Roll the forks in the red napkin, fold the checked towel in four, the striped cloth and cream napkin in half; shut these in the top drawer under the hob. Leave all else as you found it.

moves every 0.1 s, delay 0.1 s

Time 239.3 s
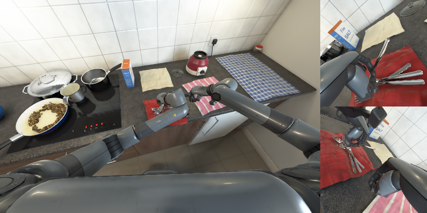C555 R553637357494600506426491567000t516543623i524553625m506552625r487551621e618579262 L507646352500600500556500417000t518461607i525446608m506456569r487459561e450611277 E498555

L503500494500507500500t500499500
L503500494500507500500
L503500494500506500500i500501500
L504500494500506500500
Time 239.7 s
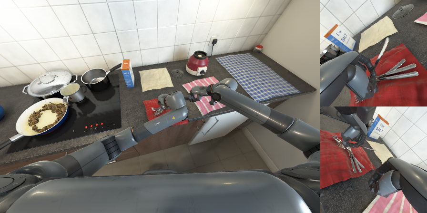C555 R553636357494600506426491567000t516543623i524553625m506552625r487551621e618579262 L508646349500600500549500413000t518461607i525446608m506456569r487459561e448611276 E498555

L503501493500507500500t500499500
L502501493500507500500
L502500493500507500500i500501500
L502501492500508500500t500498499i500502499
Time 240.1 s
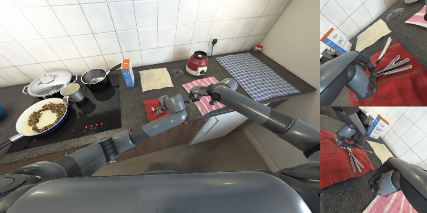C555 R553636357494600506426491567000t516543623i524553625m506552625r487551621e618579262 L510646347500600500539500408000t518460607i524447608m506456569r487459561e445612275 E498555

L502502491500508500500m500500499
L502503491500508500500t500499500
L502503491500508499500
L501503491500508500500
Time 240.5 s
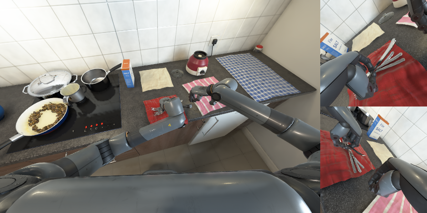C555 R553636357494600506426491567000t516543623i524553625m506552625r487551621e618579262 L511647343500600500528500404000t517460607i524448608m506456568r487459561e442613273 E498555

L501503492500508500500m500500501e489500499
L501504493500508500500t500498499i500502499m500500501
L501504495500506500500m500500499r500500499
L500504495500504500500t501497499i500503499m500500498r500500498
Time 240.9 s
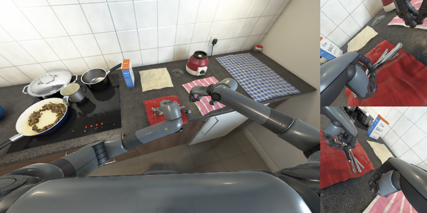C555 R553636357494600506426491567000t516543623i524553625m506552625r487551621e618579262 L511649339500600500515500401000t517460607i524448608m506456569r487459561e436614271 E498555

L500504496500504500500t501497499m500500497r500499498
L500504496500504500500t501499499i500502499m500500497r500499498
L500504496500504500500t500498499m500500499
L500505496500504500500m500500501r500500501
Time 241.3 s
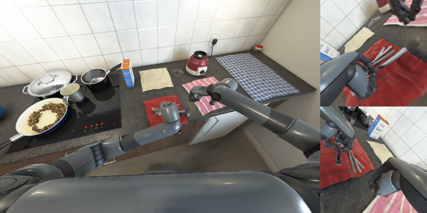C555 R553636357494600506426491567000t516543623i524553625m506552625r487551621e618579262 L511650338500600500510500401000t517459607i524448608m506456565r487458558e435614271 E498555

L500506497500504500500m500500502r500501501
L500506498500504500500i500502499
Lt501497499i500503499
Li500503498m500500499r500500499
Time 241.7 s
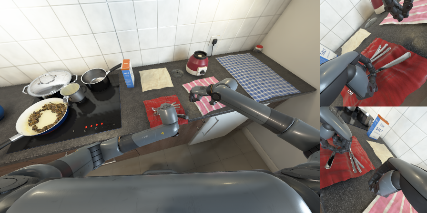C555 R553636357494600506426491567000t516543623i524553625m506552625r487551621e618579262 L511653337499600500504500400000t517459607i524448608m506456567r487458559e433614270 E498555

L500500500m500500498
Lr500499498
Lt501495498i500505497r500499499
L500503500500499499500t502489494i499510493r500500501
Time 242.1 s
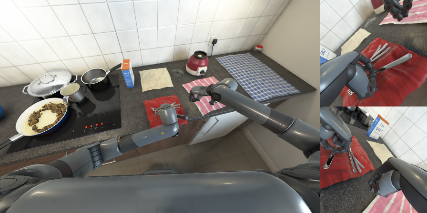C555 R553636357494600506426491567000t516543623i524553625m506552625r487551621e618579262 L511653337500600500504500400000t517459607i524449608m506456565r487458558e433614270 E498555

L500506500500498499500t504483490i499515489r500500501
L500506500500498500500t504482489i499516488r500500499
L500504499500498500500m500499499
Lt504489493i499511492m500500502r500501501
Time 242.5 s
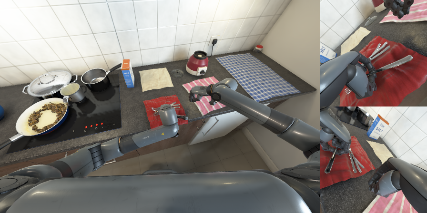C555 R553636357494600506426491567000t516543623i524553625m506552625r487551621e618579262 L511655336500600500507500400000t515456605i524451607m506456565r487458557e433615269 E498555

L500500500t503500499i500501498m500500506r500501505
Lt503507502i501493502m500501509
Lt502508502m500501507r500501506
L500500500m500500504r500501505
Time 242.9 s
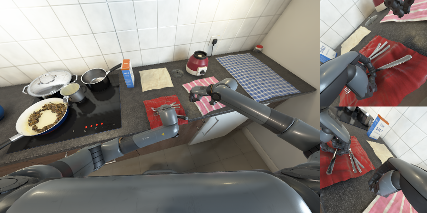C555 R553636357494600506426491567000t516543623i524553625m506552625r487551621e618579262 L511655336500600500507500400000t517460606i525447608m506456572r487459562e433615269 E498555

Lt500503501r500501504
Li500499500
Lt500502500i500497500
Lt500502500i500497500
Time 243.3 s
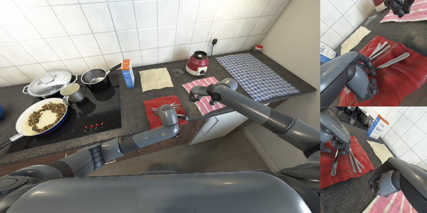C555 R553636357494600506426491567000t516543623i524553625m506552625r487551621e618579262 L511655336500600500507500400000t517464608i525443609m506456574r487460567e433615269 E498555

L499500500i500497500
Li500498500
Lt500503500i500497500
Li500497500
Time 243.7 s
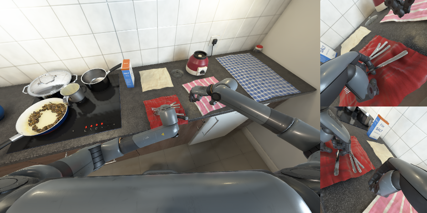C555 R553636357494600506426491567000t516543623i524553625m506552625r487551621e618579262 L511655337500600500507500400001t517466608i525440609m506456574r487460567e433615269 E498555

hold
hold
Lt500503500i500497499
L499500501
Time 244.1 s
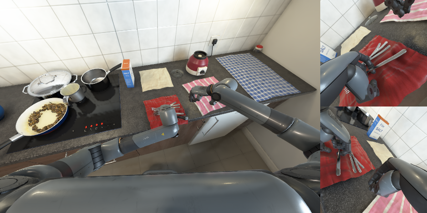C555 R553636357494600506426491567000t516543623i524553625m506552625r487551621e618579262 L511655336500600500507500400005t517468608i525437609m506456574r487460567e433615269 E498555

hold
Li500499500
Lt500503500i500497500m500500501
L499499501
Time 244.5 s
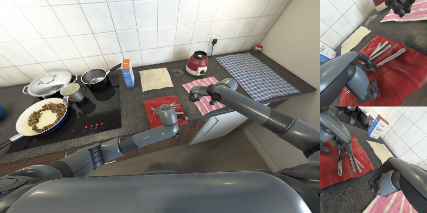C555 R553636357494600506426491567000t516543623i524553625m506552625r487551621e618579262 L511656337500600500507500400009t517471607i526434608m506456574r487460567e433615269 E498555

hold
hold
hold
Li500501500
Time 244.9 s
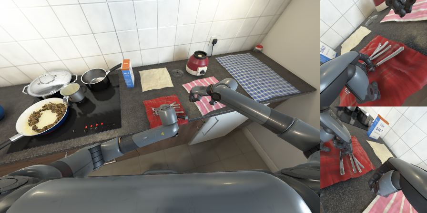C555 R553636357494600506426491567000t516543623i524553625m506552625r487551621e618579262 L511655337500600500507500400013t517473607i526432609m506456575r487460567e433615269 E498555

hold
Li500502500
hold
hold
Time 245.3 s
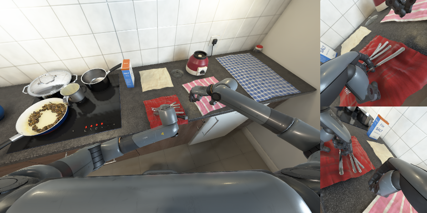C555 R553636357494600506426491567000t516543623i524553625m506552625r487551621e618579262 L511655337500600500507500400012t517474607i526433609m506456575r487460567e433615269 E498555

hold
Li500501501
hold
hold
